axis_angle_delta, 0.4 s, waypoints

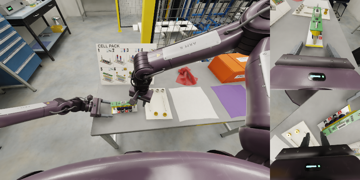R 414 -64 119, 0 0 -100, 47 88 0, 36. L 444 121 19, 1 -89 -46, -100 -1 0, 84. Base. Head -6 53. Camera 130 -6 624, 60 -6 -80, -10 -100 0

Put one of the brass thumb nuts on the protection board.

right position: -1.0 -3.2 -0.4; rotation: -0.01 0.00 1.00 20.3
left position: 0.1 -0.2 -0.1; rotation: -0.60 -0.79 -0.12 0.2; gripper: 8.1
base: 0.0 0.0 0.0
